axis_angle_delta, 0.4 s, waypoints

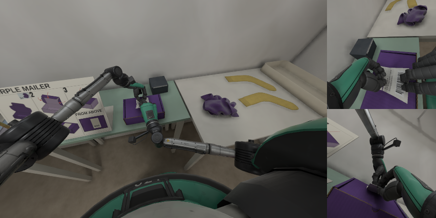R 485 -1 113, 80 16 -57, 58 -2 81, 0, tips 14 39 123, 22 49 124, 6 51 124, -10 43 56, -22 42 51. L 556 -3 87, -32 -3 -95, -59 79 17, 4, tips 15 -37 124, 23 -57 125, 6 -55 123, -10 -40 66, -21 -39 59. Base. Camera 95 -19 577, 59 -16 -79, -24 -97 1

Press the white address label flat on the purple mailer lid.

right position: 0.0 0.0 0.0; thumb: 0.1 1.0 -0.3; index: -0.1 -0.6 -0.3; middle: 0.0 -0.4 -0.2; ring: 0.0 0.0 0.0; little: 0.1 0.0 0.0
left position: -1.3 0.1 -0.5; rotation: 0.03 -0.88 0.48 0.3; gripper: 0.7; thumb: 0.0 0.0 0.0; index: 0.0 0.0 0.1; middle: 0.1 -0.5 0.3; ring: 0.0 0.0 0.0; little: 0.0 0.0 0.0
base: 0.0 0.0 0.0
